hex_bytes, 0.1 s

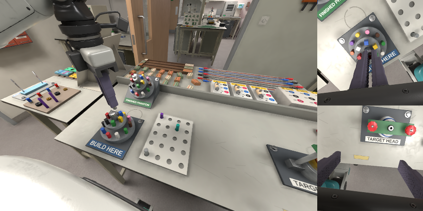R 399 178 48, 0 100 0, 93 0 -36, 128. L -150 224 257, 1 100 0, 70 -1 -71, 7. Base. Head 21 43. Camera 381, 0 68 73, 100 0 0

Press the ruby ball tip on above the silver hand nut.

8008008008008008000007D97DB80D800800800F60800800800800800
